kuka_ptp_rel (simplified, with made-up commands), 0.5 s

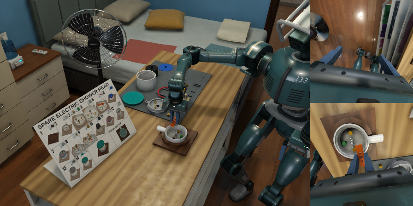R joints 86 50 -85 89 -92 92 9, 510 -284 888, -1 0 -100, 50 -87 0, 17. L joints 135 52 -123 102 -64 90 -125, 436 276 1036, 0 0 -100, 22 -98 0, 110. Torso joints 325. Base. Camera 1212 490 1802, -48 -63 -61, -80 60 0

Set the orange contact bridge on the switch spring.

R: PTP_REL {A1 -1.66, A2 -6.68, A3 -1.33, A4 -5.34, A5 -1.67, A6 -2.19, A7 5.08}
R: GRIP(0.0)
L: PTP_REL {A1 -0.07, A2 0.02, A3 -0.03, A4 0.01, A5 -0.05, A6 -0.07, A7 -0.02}
